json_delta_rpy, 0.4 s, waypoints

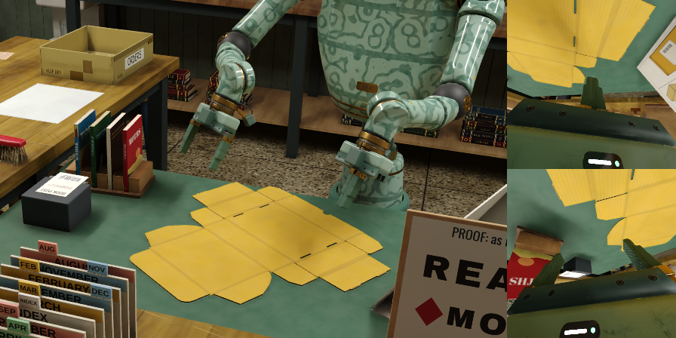R 572 -254 132, 48 -18 -86, 35 94 -1, 110. L 629 146 149, 49 -18 -85, 34 94 0, 0. Base. Camera 1940 614 839, -81 -42 -41, -49 87 5

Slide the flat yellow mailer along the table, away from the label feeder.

{"right": {"position": {"x": -0.3, "y": 1.2, "z": -75.0}}, "left": {"position": {"x": 0.2, "y": 0.4, "z": -74.7}}, "base": {"forward": -0.1, "left": -0.2, "turn_left": 0.0}}
